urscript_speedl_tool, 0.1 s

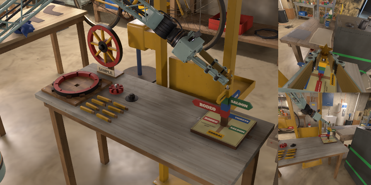R 323 705 1255, 71 53 -46, -55 0 -84, 31. Base. Camera 970, -3 52 85, 100 5 0

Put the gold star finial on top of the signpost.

speedl(in_tool([-0.021, -0.001, 0.013, 0.00, 0.00, 0.00]), a=5)
rq_move(226)
set_base([0.000, 0.000, 0.00])
